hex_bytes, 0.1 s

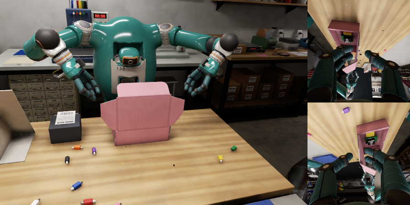R -205 330 748, 56 83 7, -7 -4 100, 28, tips 0 -23 145, 12 22 146, -12 22 147. L 172 331 834, -55 82 -16, 31 2 -95, 28, tips 0 23 145, 12 -22 146, -12 -22 147. Base. Camera 564, 2 43 90, 100 -5 0

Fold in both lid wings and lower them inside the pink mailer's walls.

7FA81488F83F7F87F4C778008008008008008008008008007F68088907F87FE828C7B800800800800800800800800800800800800
